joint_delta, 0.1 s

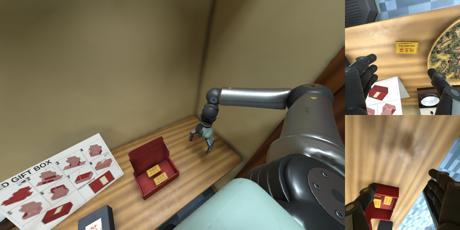R joints 103 78 -117 114 -74 4 -77, 399 -399 959, -5 13 -99, -93 -38 0, 102, tips 0 -60 145, 23 59 147, 0 59 147, -23 58 147. L joints 100 104 -118 118 -67 -10 -3, 323 511 920, 13 -4 -99, 24 97 -1, 102, tips 0 61 145, 23 -59 147, 0 -59 147, -23 -59 147. Torso joints 815. Base. Camera 125 -43 1550, 64 -39 -66, -52 -86 0

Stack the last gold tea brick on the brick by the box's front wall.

R500500500500500500500501t500500500i500500500m500500500r500500500 L497498494495510499499501t500500500i500500500m500500500r500500500 B500500500
